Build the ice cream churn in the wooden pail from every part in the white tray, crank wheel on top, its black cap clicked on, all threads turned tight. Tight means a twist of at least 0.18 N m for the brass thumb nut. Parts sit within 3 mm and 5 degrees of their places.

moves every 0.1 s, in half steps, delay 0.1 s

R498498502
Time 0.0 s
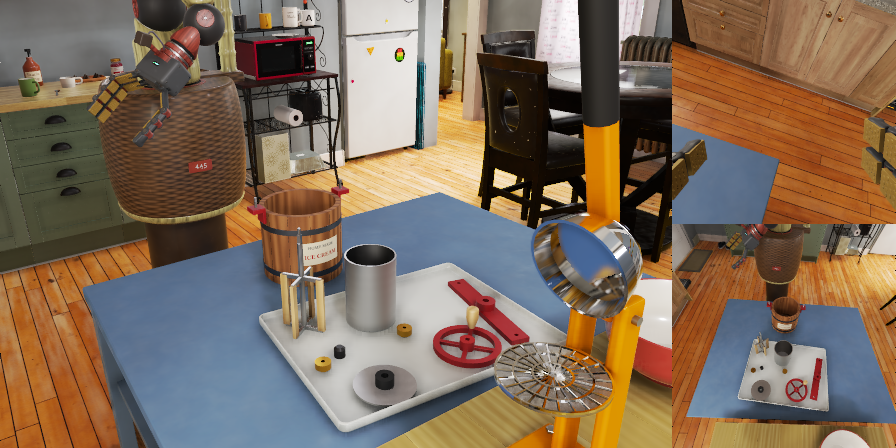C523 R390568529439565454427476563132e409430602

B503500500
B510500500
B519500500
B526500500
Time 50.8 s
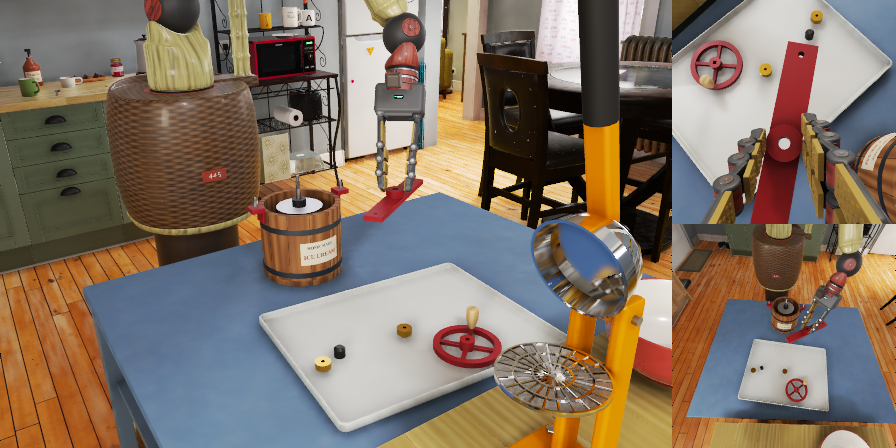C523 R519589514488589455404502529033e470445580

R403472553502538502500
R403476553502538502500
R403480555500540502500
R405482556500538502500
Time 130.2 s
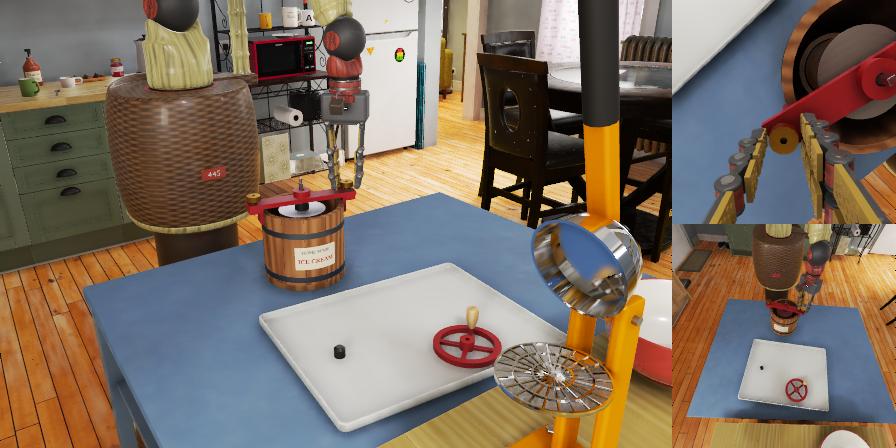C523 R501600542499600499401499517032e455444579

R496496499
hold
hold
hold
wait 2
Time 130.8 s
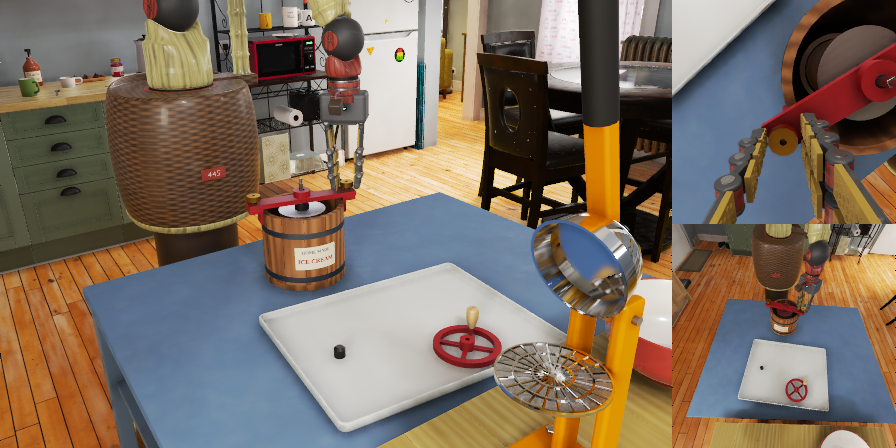C523 R501600541500600500401500517032e455444579

hold
hold
hold
hold
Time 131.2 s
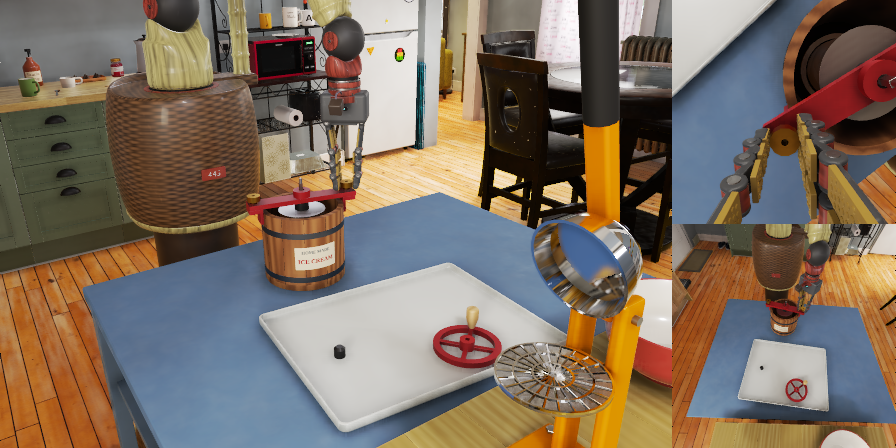C523 R502600541500600500401500517024e455444579

hold
R496496501500500500492
hold
R496496501500504500500
R496496501500526500500
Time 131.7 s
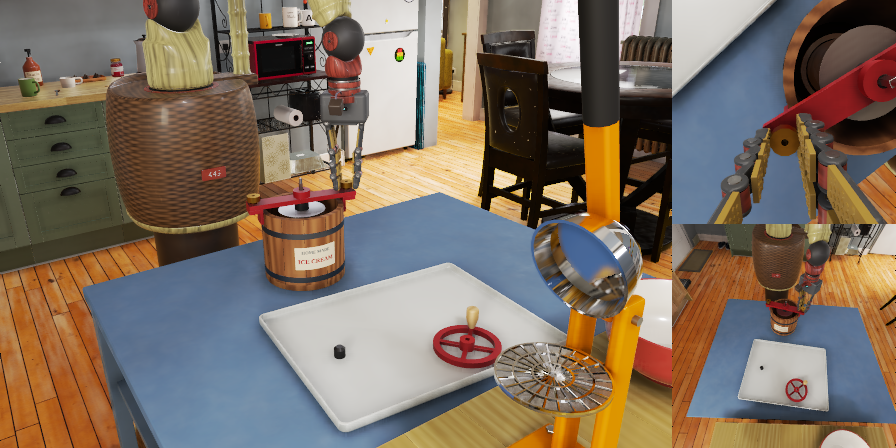C523 R502600541500600500402500520024e455444579

R496496501500550500500
R496496501500578500500
R496496501500598500500
R496496501500606500500
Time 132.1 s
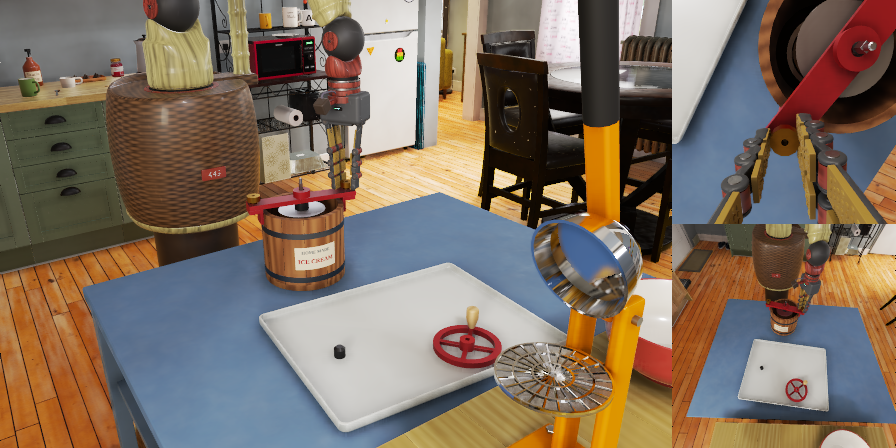C523 R502600541500600499432501573024e455444579

R496496501500608500500
R496496501500610500500
R498496502500610500500
R498498502500608500500
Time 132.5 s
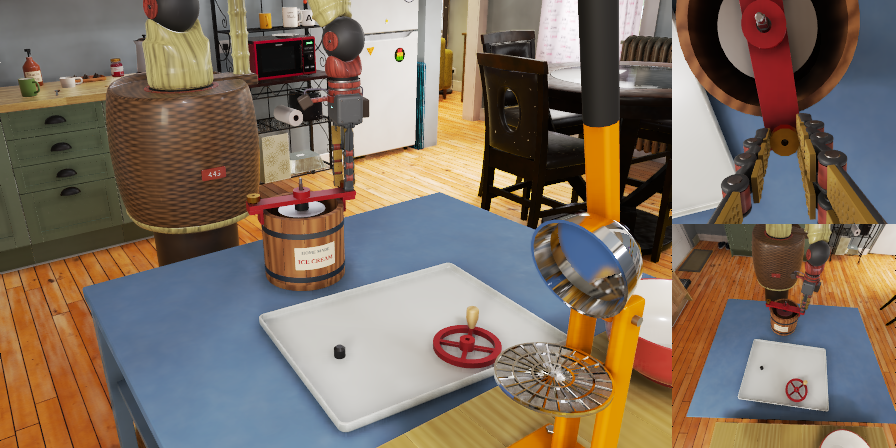C523 R501600541500600499497501600024e455444579

R498498502498608500500
R498498502498610500500
R498498502498610500500
R498496502498608500500
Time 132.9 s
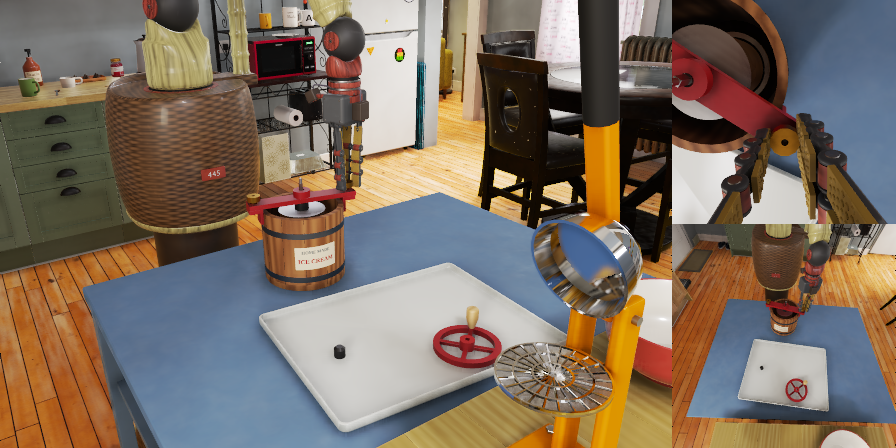C523 R501600541499600499571501571024e455444579

R498496502498608500500
R498496500498608500500
R498496500498608500500
R498498500498610500500
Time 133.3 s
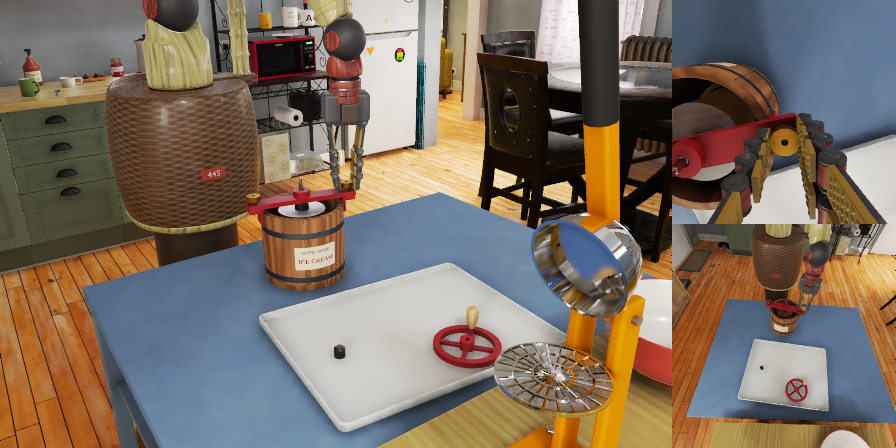C523 R501600542499600499600501498024e455444579

R498498500498610498500
R498498502498608498500
R498496500498608500500
R498496500500610500500
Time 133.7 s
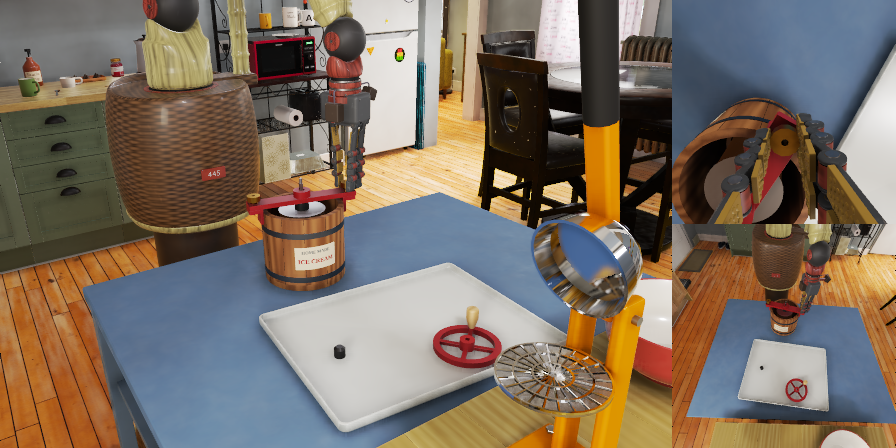C523 R501600542499600500567500426024e455445579

R496496501500610500500
R496498501498608500500
R496498501498604500500
R496496501498588500500
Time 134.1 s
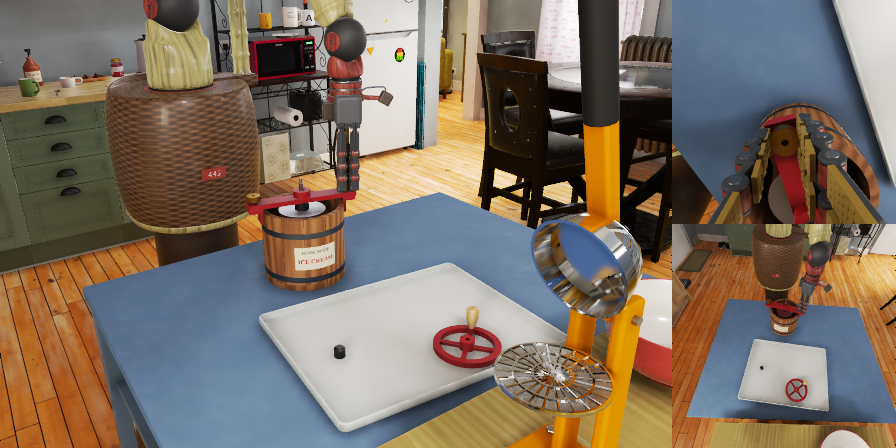C523 R502600541499600500493500400024e455445579

R496496501500566500510
R496496501500536500508
R496496501498512500500
hold
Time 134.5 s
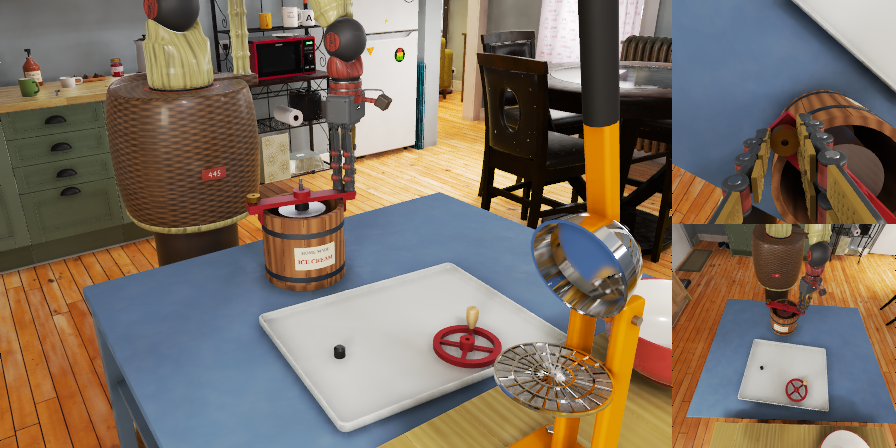C523 R502600541499600500462500408027e455445579

R496496501500500500500
hold
R498498500500496500500
R498498500500476500500
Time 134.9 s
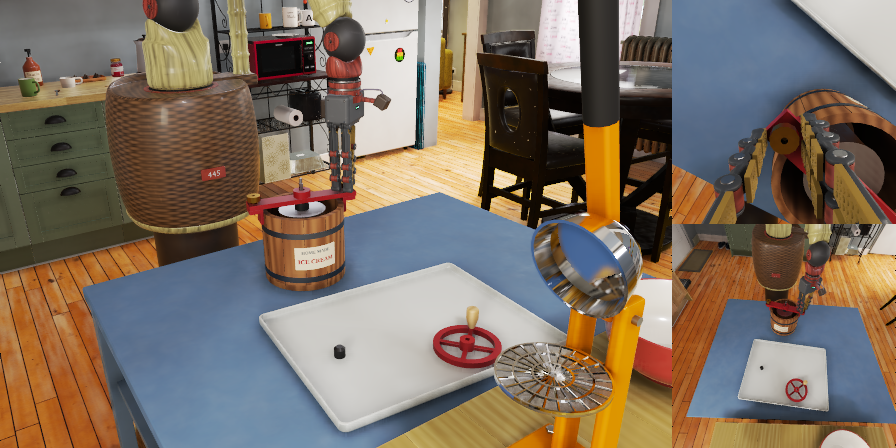C523 R501600541499600500463500407032e455445579

R498496502500450500500
R496496501500422500500
R496496501500404500500
R496496501502396500500
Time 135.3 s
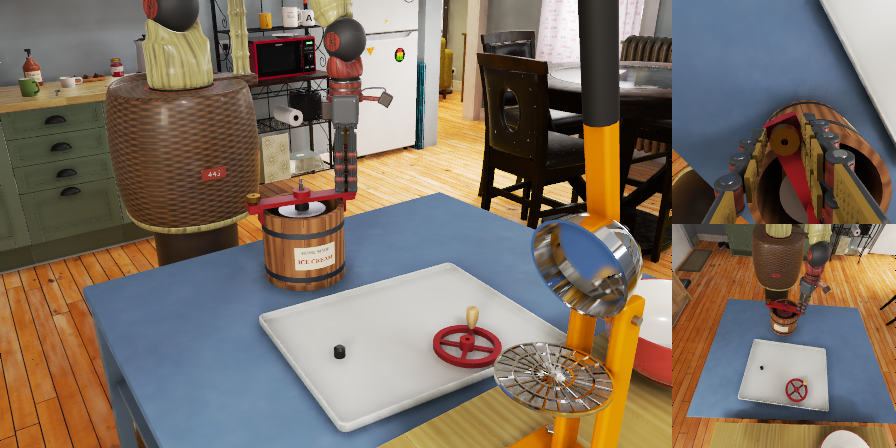C523 R501600541499600499515500401032e455445579

R498496502502394500500
R498496500500392500500
R498496502500392500500
R496496501502394500500
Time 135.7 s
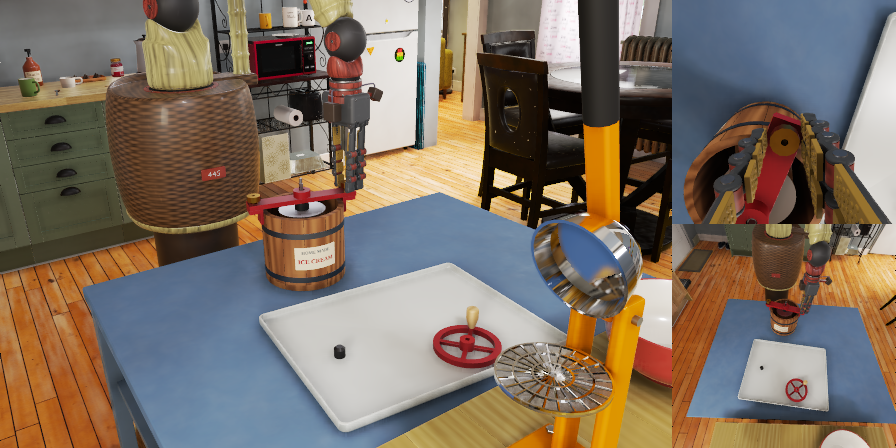C523 R502600541499600499582500442032e455444579

R496496501502394500500
R496496499500394500500
R498496502500394500500
R498498502502394500500
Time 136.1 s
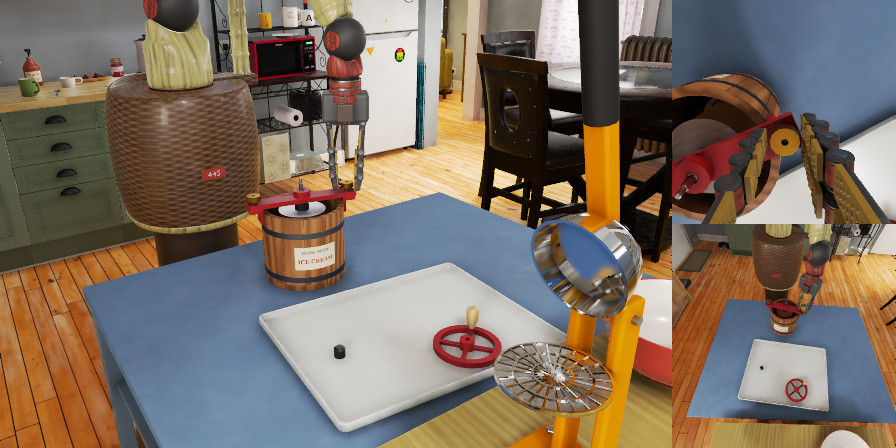C523 R501600541499600499598501518032e455444579

R498498502502394500500
R496496499500394500500
R496496499500392500500
R496496501500392500500
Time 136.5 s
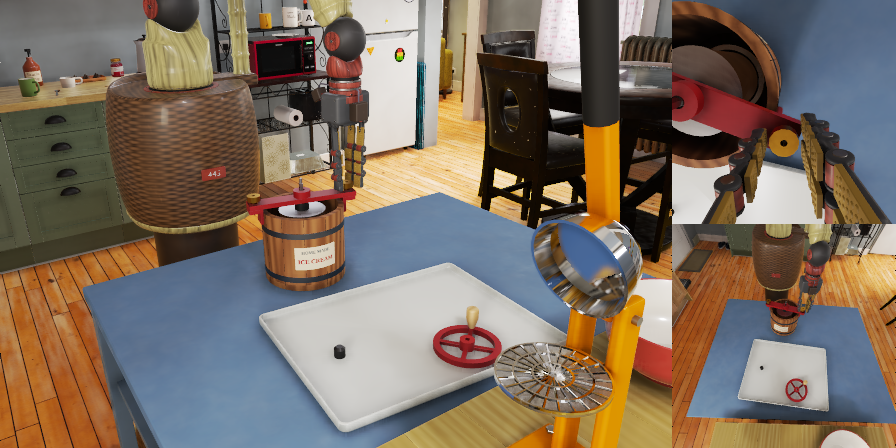C523 R501600541499600499556501583032e455444579

R498496502502394500500
R498496500502394500500
R498496500500394500500
R498496502500394498500
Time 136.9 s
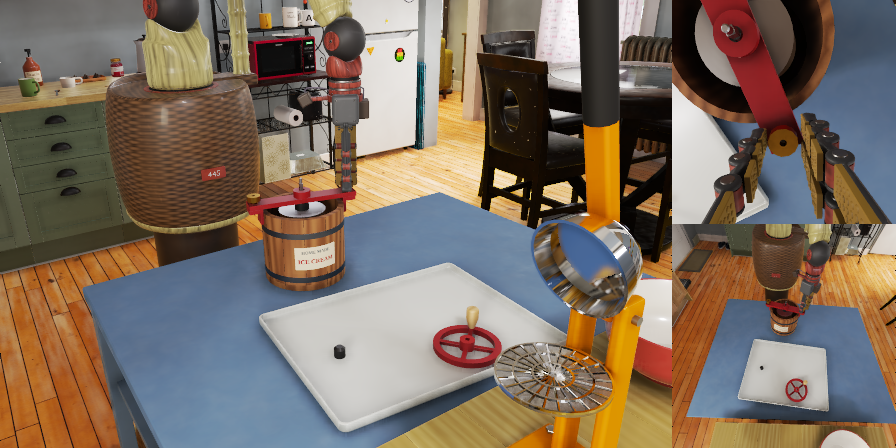C523 R501600541499600499479501598032e455444579

R498496502500392500500
R496496499500392500500
R498496500500394500500
R498496502500394500500
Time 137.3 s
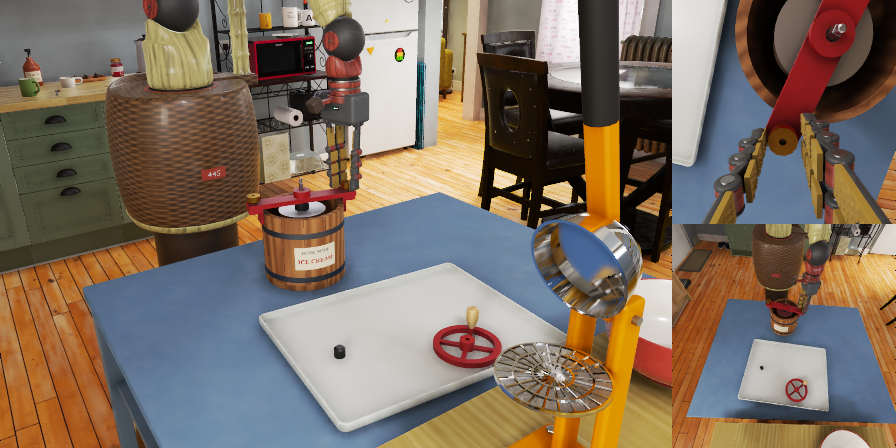C523 R501600541500600499415500553032e455444579

R498496502502396500500
R498496502502414500500
R496496499500436500500
R496496501500464500500
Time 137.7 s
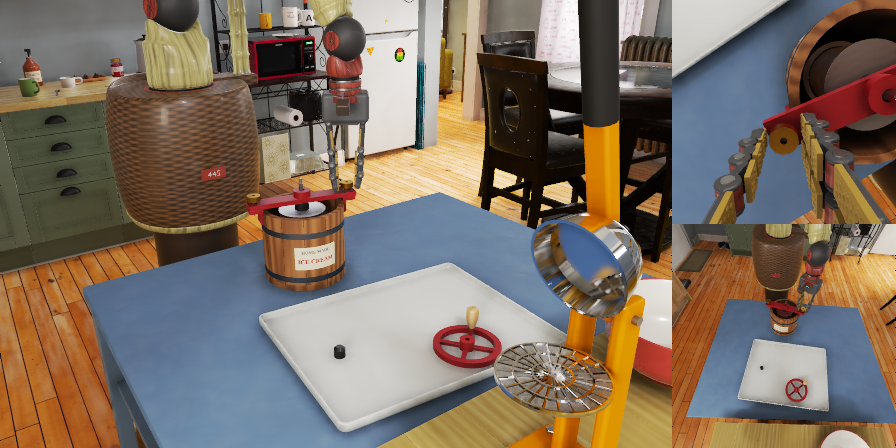C523 R501600541499600500400499492032e455444578

hold
hold
hold
R498498500
R498498500500500498487
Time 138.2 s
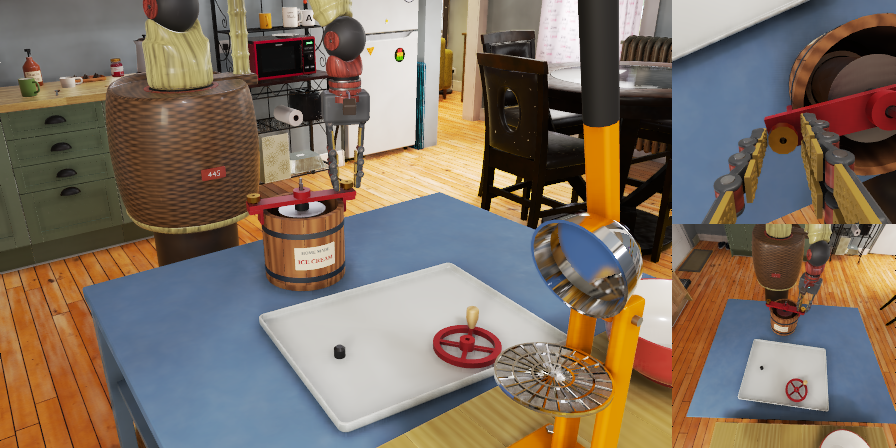C523 R501600541499600500401499486032e455444578

R498496500
hold
hold
hold
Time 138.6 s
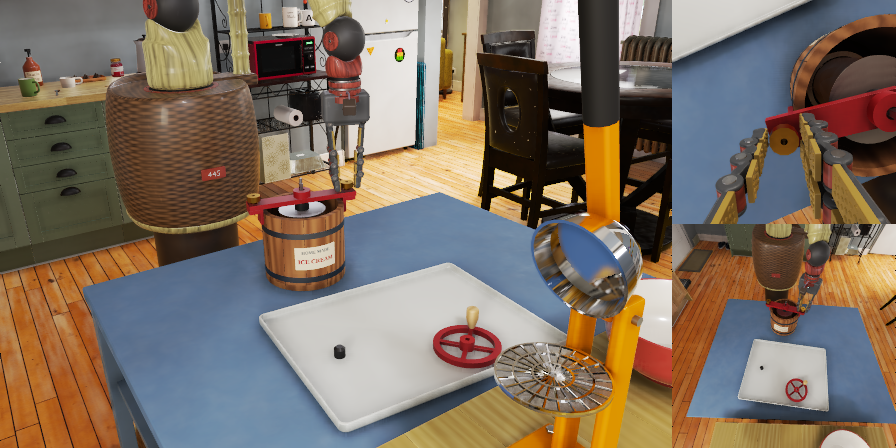C523 R502600541500600500401500486025e455444578

hold
hold
hold
R496496501500504500492
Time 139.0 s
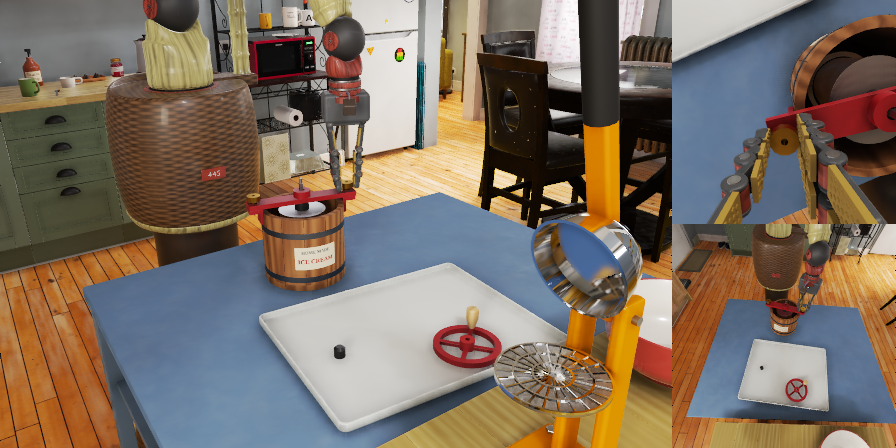C523 R502600541500600500401500486024e455444578

R496496501500524500500
R496496501500550500500
R496496501498578500500
R496496501498596502500
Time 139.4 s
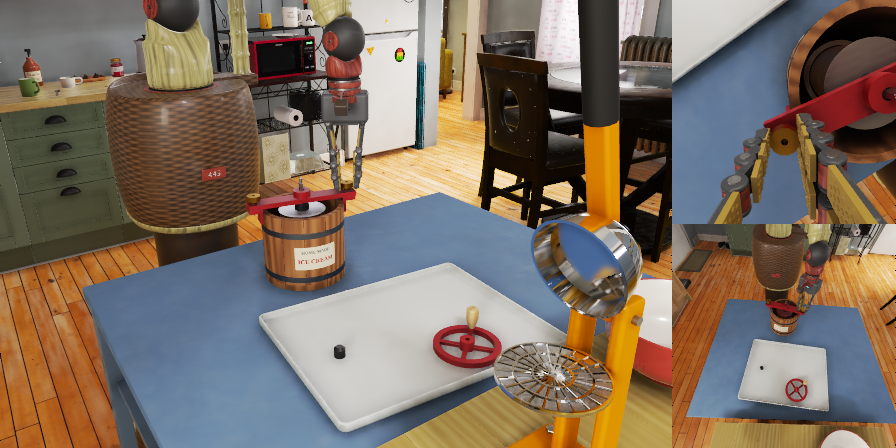C523 R502600541500600500402500522024e455444579

R496496501500604500500
R496496501500606500500
R496496501500608500500
R498498502500608500500
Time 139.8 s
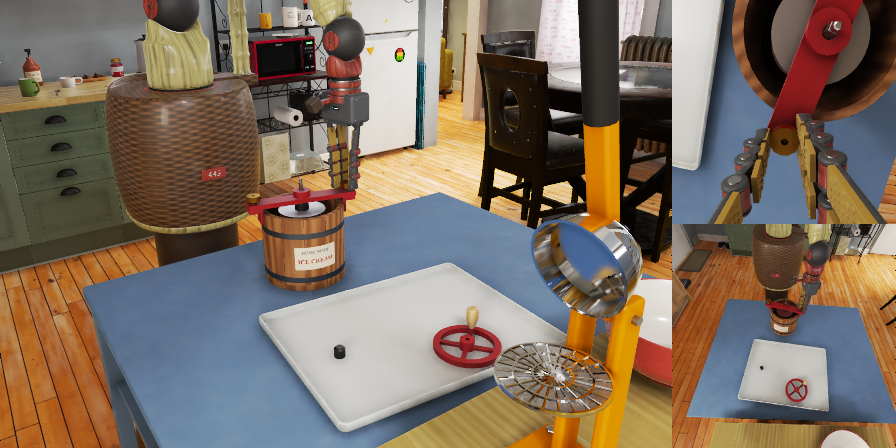C523 R502600541500600499447500585024e455444579

R498498502500606500500
R498498502498606500500
R498498502498608500500
R498498502500608500500
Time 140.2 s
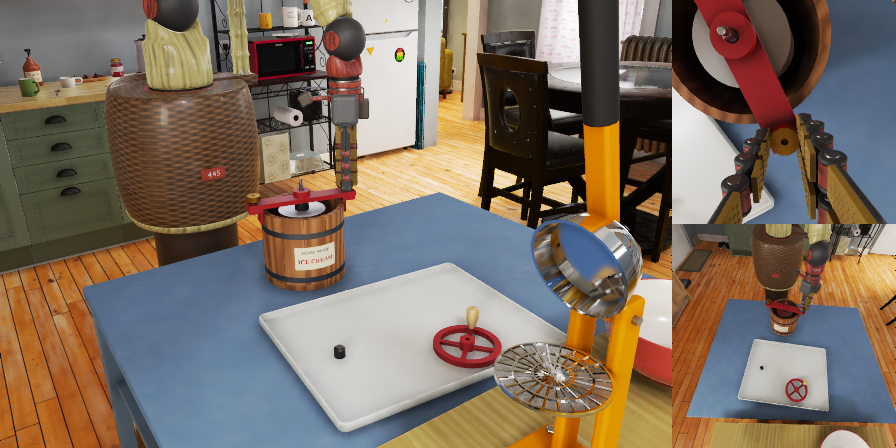C523 R501600541499600499524501597024e455444579

R498498502500606500500
R498498502498606500500
R498498500498606500500
R498498500498608500500
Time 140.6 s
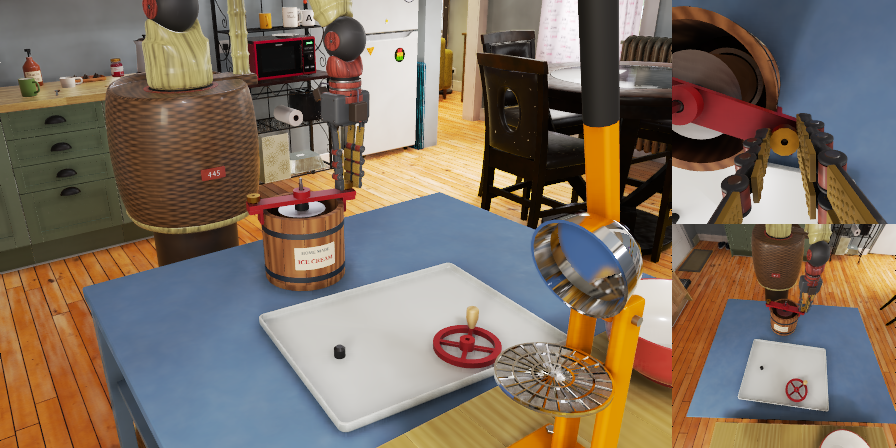C523 R501600541499600500586501551024e455444578

R498498500498608500500
R498498500498606500500
R498498500498606500500
R498498500498608500500
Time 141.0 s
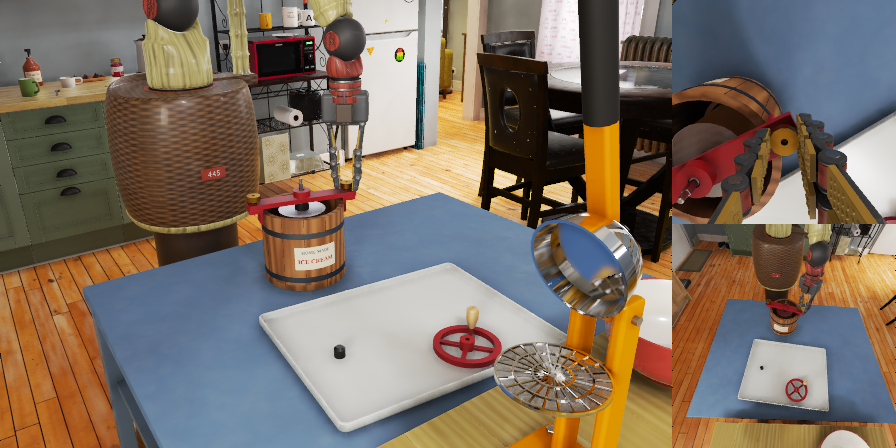C523 R502600541499600500596501473024e455445578

R498498500498608500500
R496498499500606500500
R496498499500606500500
R496498501498608500500
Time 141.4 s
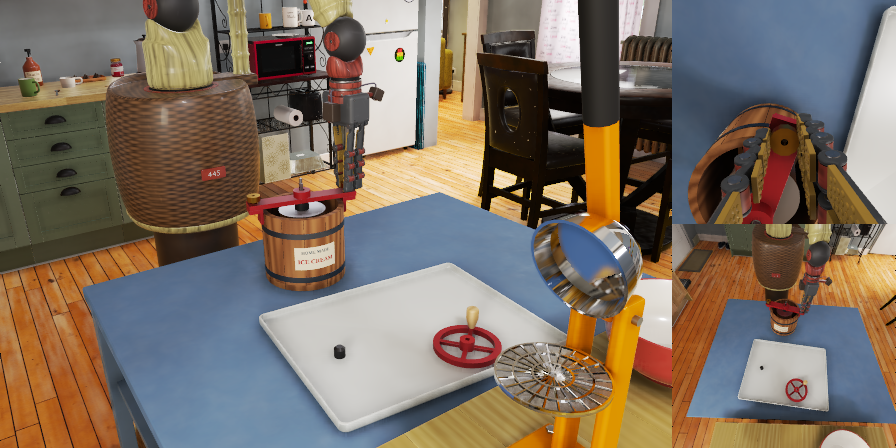C523 R502600541499600500548501412024e455445578

R496498501498608502500
R496498501500604502500
R496498501500586500500
R496498501500564500510
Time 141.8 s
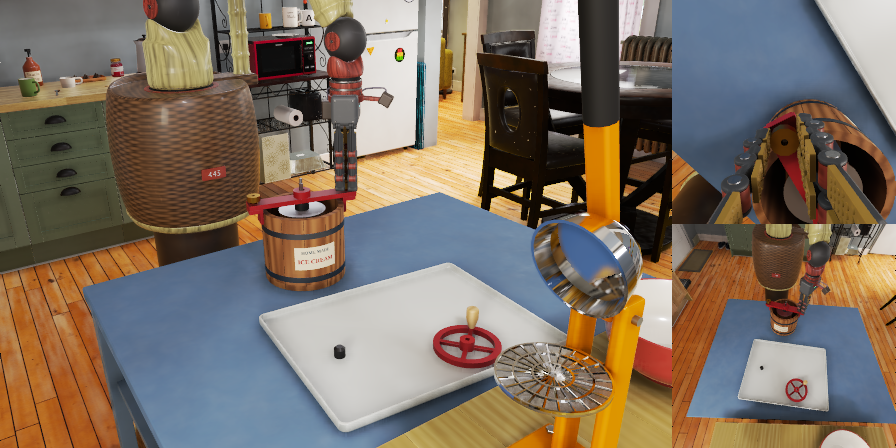C523 R502600541499600500471500404024e455445578

R496498501500536500508
hold
hold
hold
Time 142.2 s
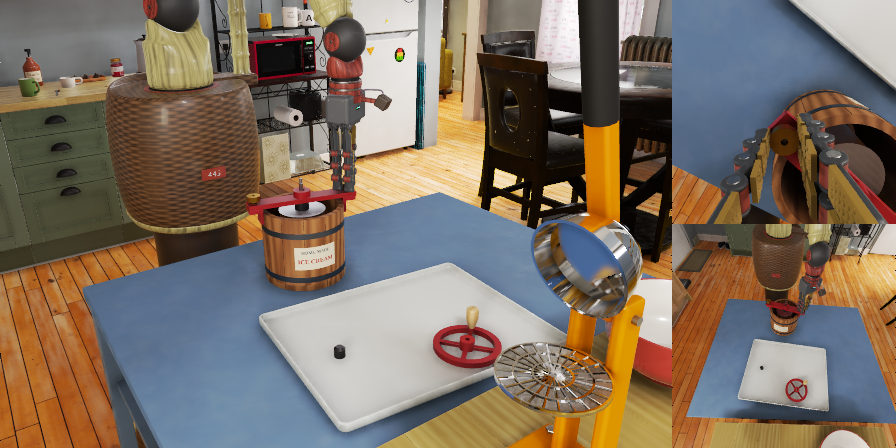C523 R502600541499600501461500408031e455445578

hold
R498496502498496500500
R498496502500476500500
R498496502500452500500
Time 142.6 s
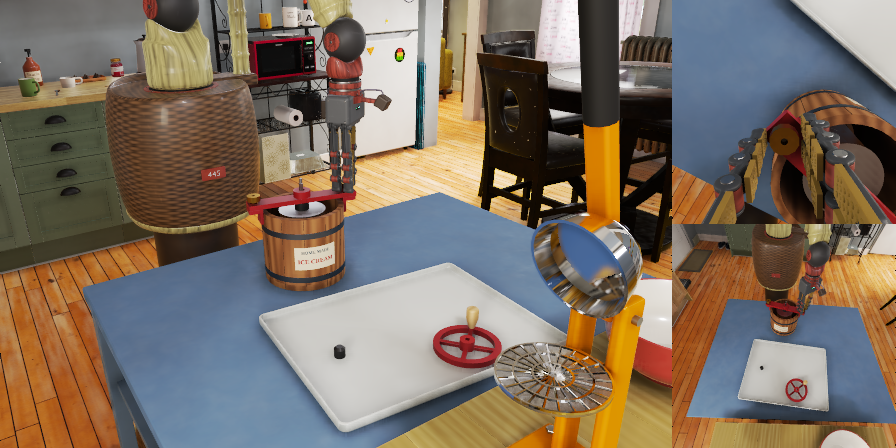C523 R502600541499600500468500405032e455445578

R496496499500426500500
R496496501500406500500
R496496501502398500500
R498496502502396500500
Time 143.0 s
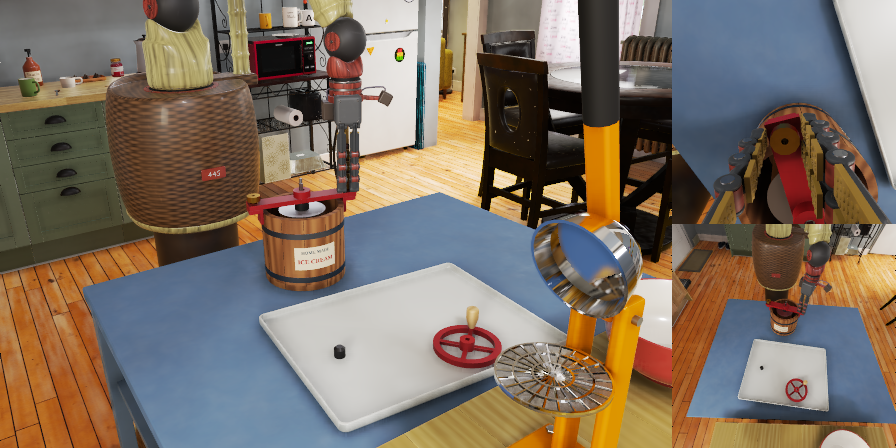C523 R501600541499600500531500405032e455445578

R498496500502396498500
R498496500500396498500
R496496501500396500500
R496496501500396500500
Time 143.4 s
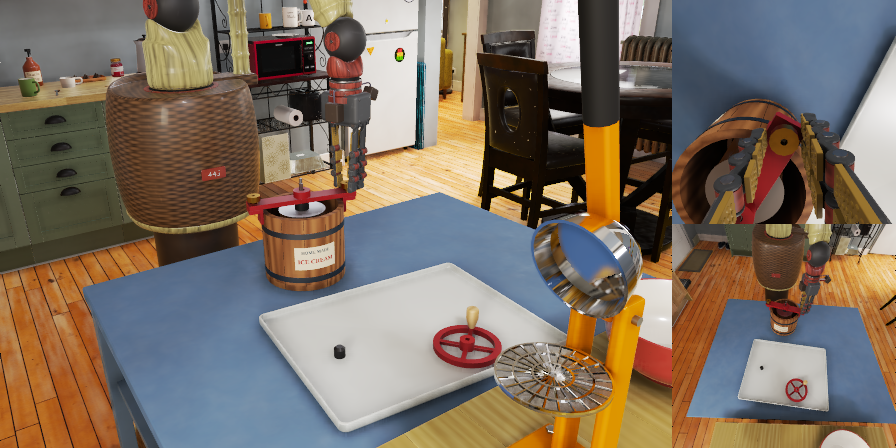C523 R502600541499600500589501455032e455444579

R498496502502396500500
R498496502502396500500
R496498499500396500500
R496496499500396500500
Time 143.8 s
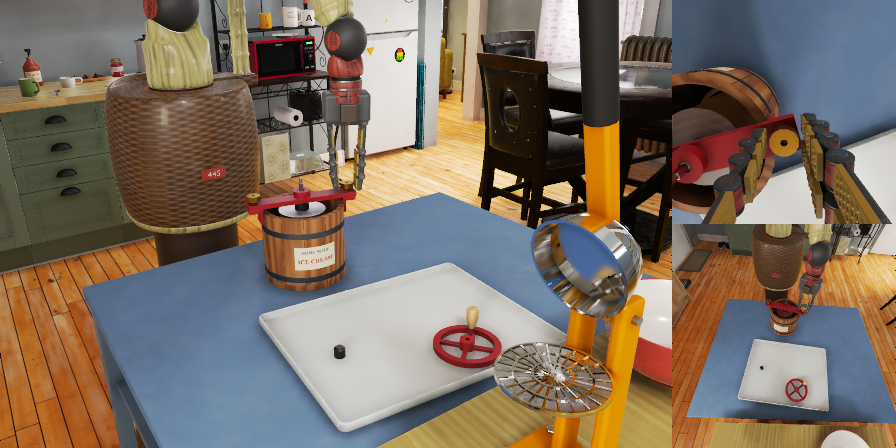C523 R502600541499600499595501531032e455444579

R496496501502396500500
R498496502502396500500
R498496502500396500500
R498496500500396498500
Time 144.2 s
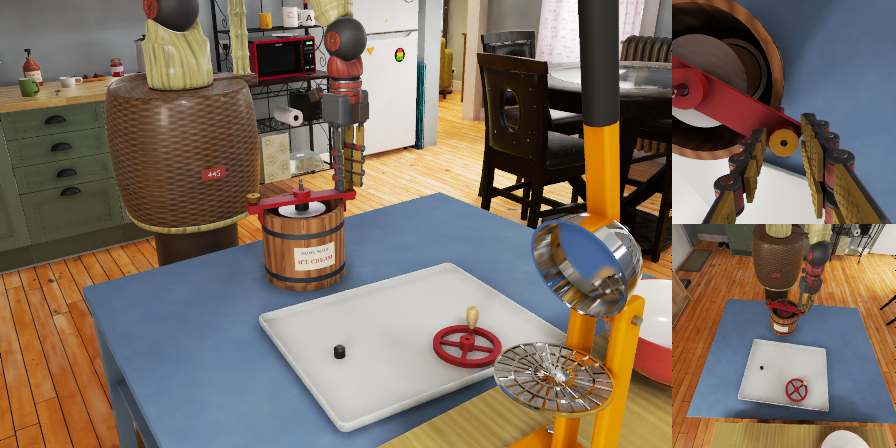C523 R502600541499600499546501589032e455444579

R498496502500398498500
R496496499500398500500
R498496500500396500500
R498496500502396500500
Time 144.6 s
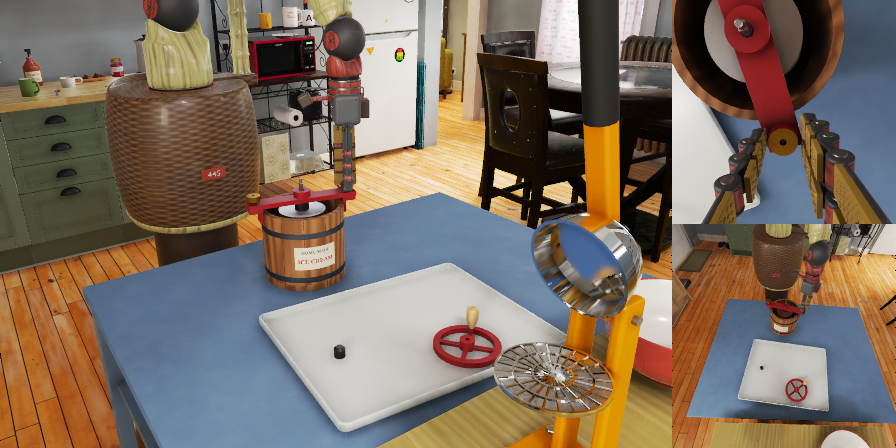C523 R501600541500600499471501596032e455444579

R498496502500396500500
R498496502500398500500
R496496501500416500500
R496496499500438500500
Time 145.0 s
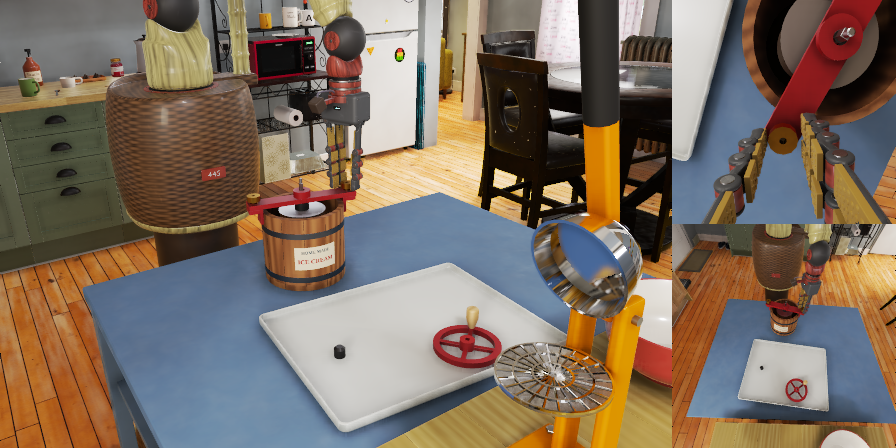C523 R502600541499600499415500553032e455444579

R498498502500466500500
R498498502500488500500
hold
hold
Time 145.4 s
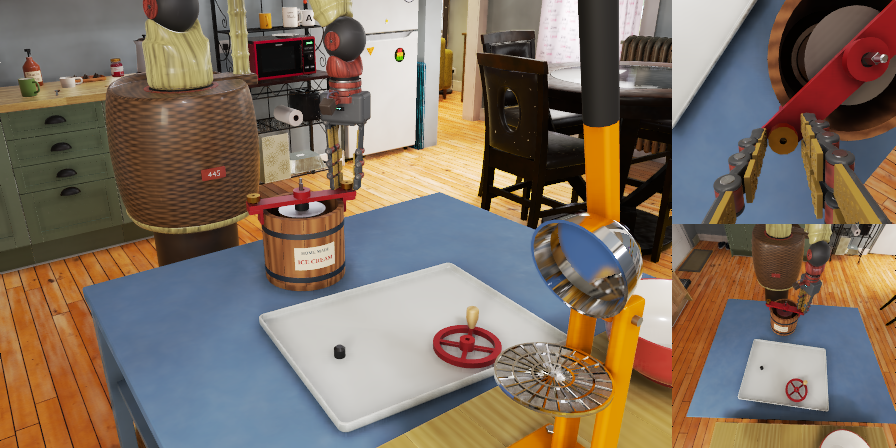C523 R502600541499600499408500539032e455444579

R498496500
R498496500500500498481
hold
R496496499
hold
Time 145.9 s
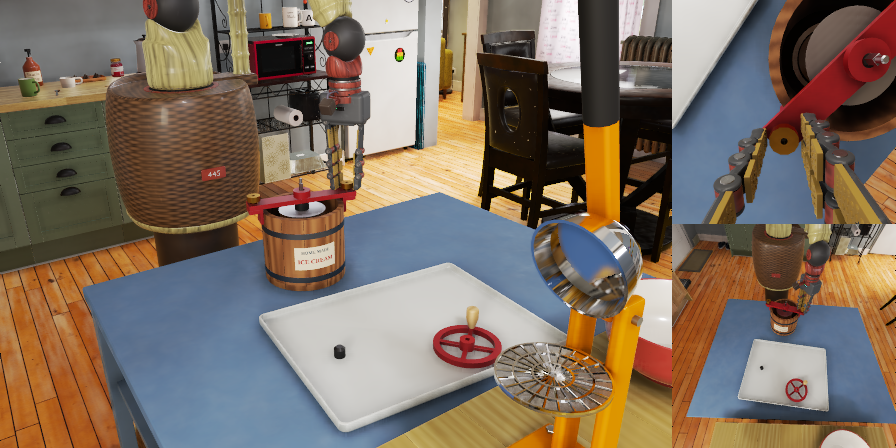C523 R502600541500600500408500538030e455444578

hold
hold
hold
hold
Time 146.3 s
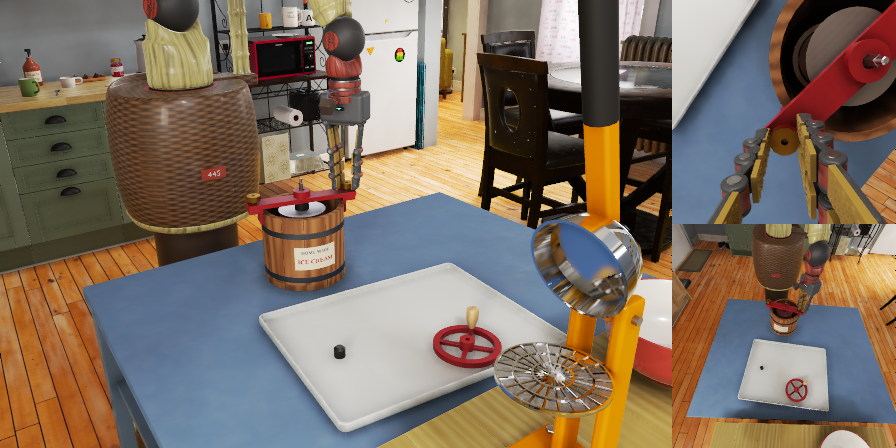C523 R502600541500600500408500538024e455444578

hold
hold
R496496501500504500500
R498496502500522500500
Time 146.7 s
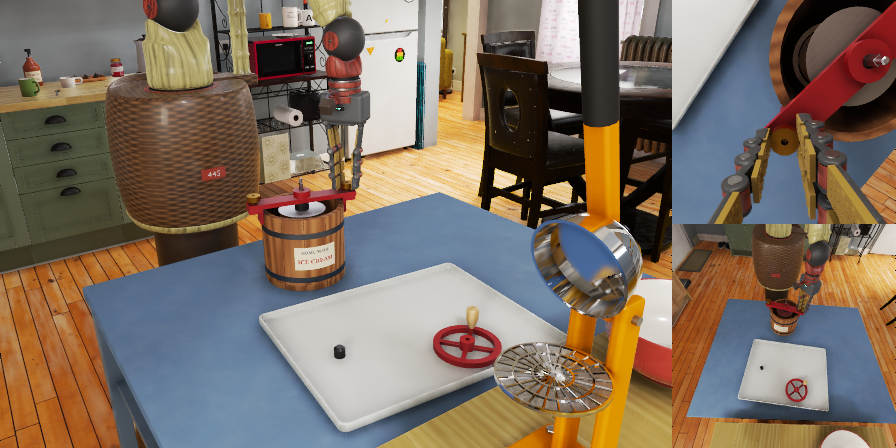C523 R502600541500600500409500541024e455444578

R498496502500546500500
R498496502500572500500
R498496502500590500500
R498496502500596500500
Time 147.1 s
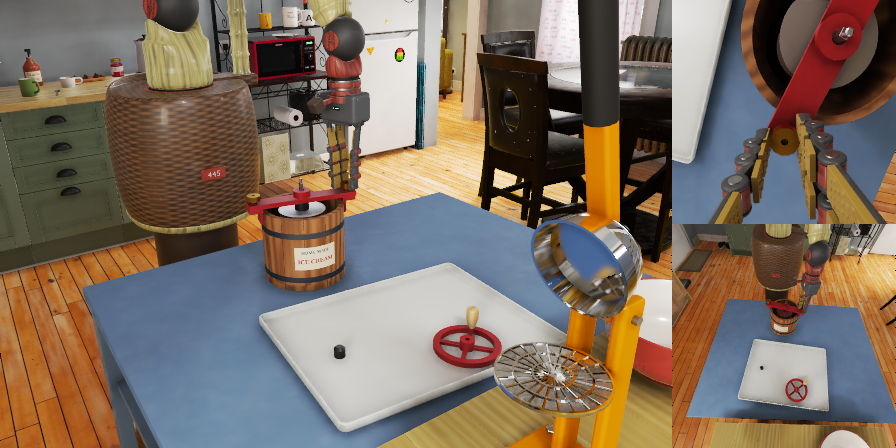C523 R502600541500600500438500578024e455444578

R498496502498598500500
R498496502498598500500
R498496502498598500500
R498496502498598500500
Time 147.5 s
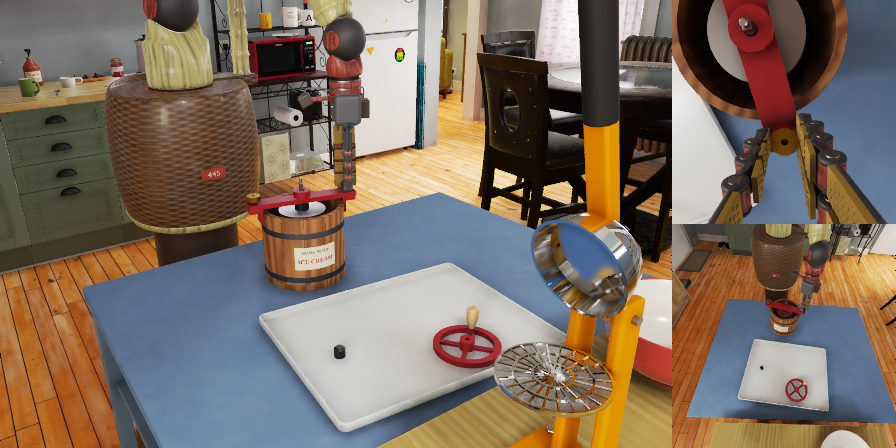C523 R501600541499600499516501599024e455444579

R498498500498598500500
R498498500498598500500
R498498500498598500500
R498498500496598499500
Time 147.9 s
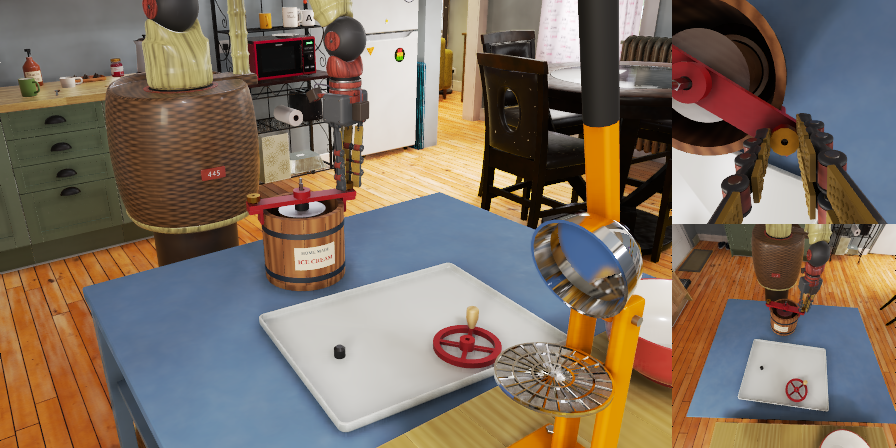C523 R501600541499600500572501570024e455444578

R498498500496598499500
R498498500498598500500
R498498500498598500500
R496498499498598500500
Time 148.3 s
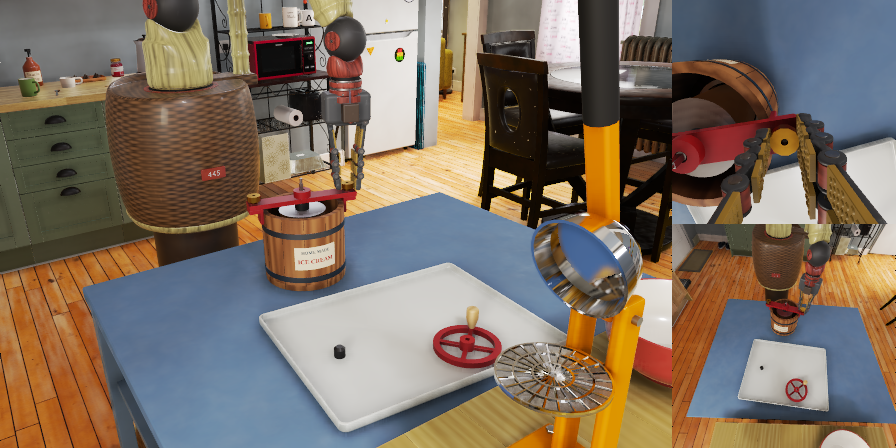C523 R502600541499600499600501503024e455445578

R496498501498596500500
R496498501498584500500
R496498501500572500500
R496498501500566500500
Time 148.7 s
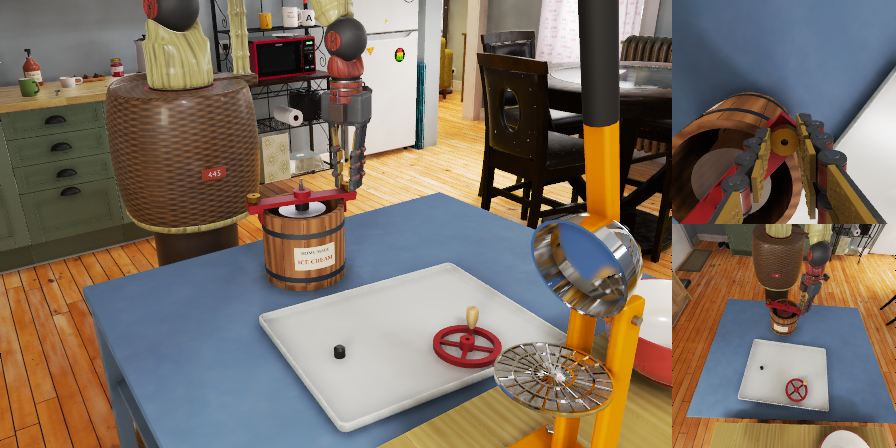C523 R502600541499600500582501443024e455445579

R494498501500560500500
R494498501500538500500
hold
hold
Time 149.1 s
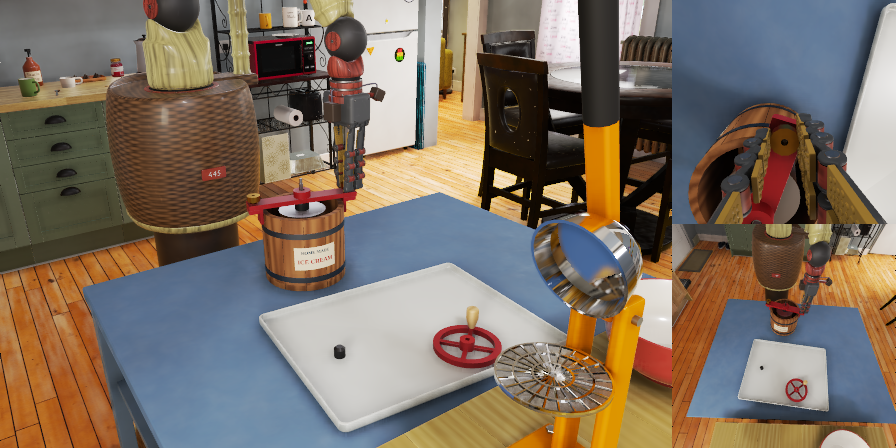C523 R502600541499600500563501422024e455445578

R496498501500500500500
hold
R496498501500504500500
R496498501498522500500
R496498501498544500500
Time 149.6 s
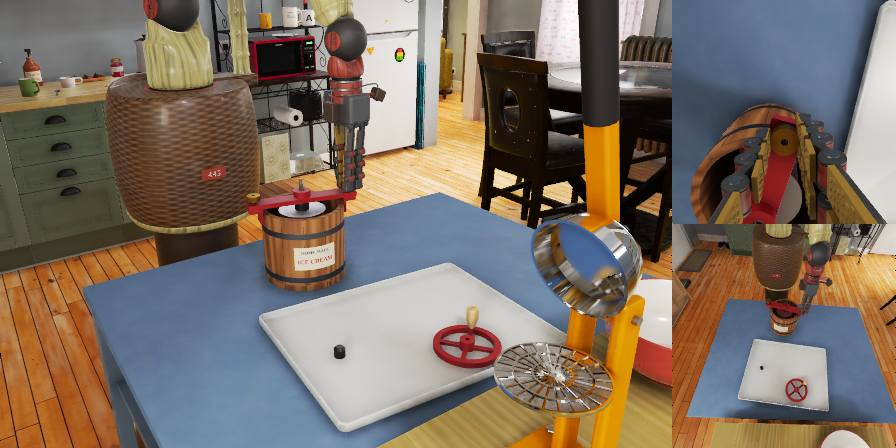C523 R502600541499600500557500418024e455445579

R494496501500554500500
R494496501500552500500
R496496501500532500500
R495496503500512500500
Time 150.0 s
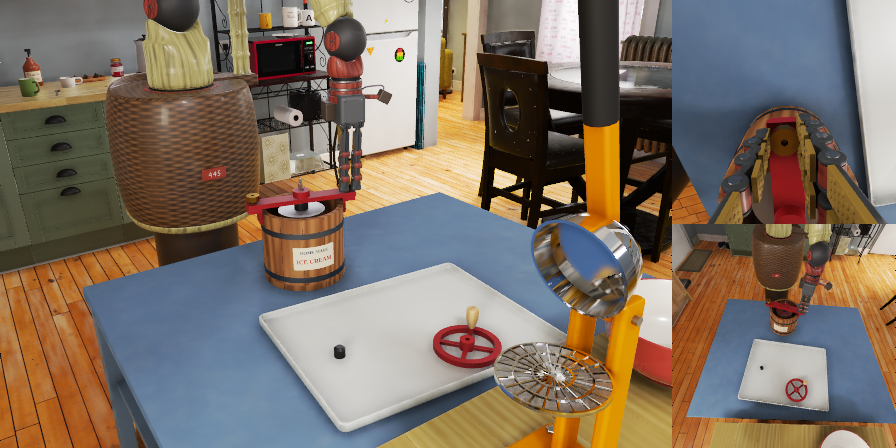C523 R502600541499600500526500403024e455445578

hold
hold
R495496503500524502500
R496496501500544502500
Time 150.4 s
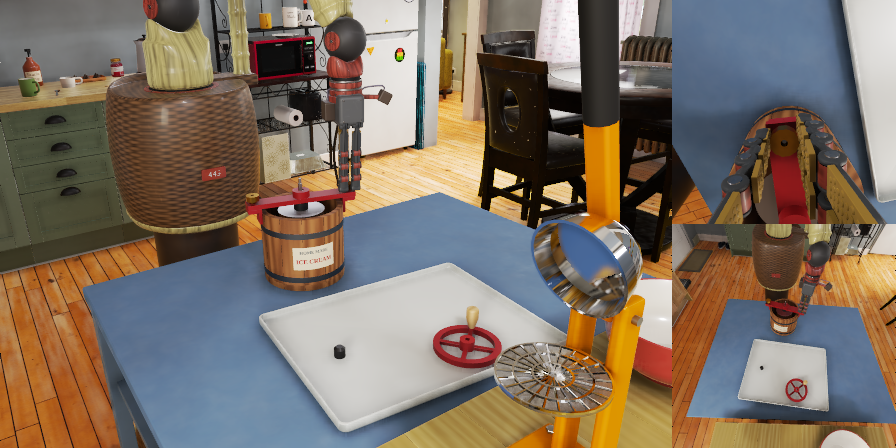C523 R502600541499600500519500402024e455445579

R496496501500534500500
hold
hold
hold
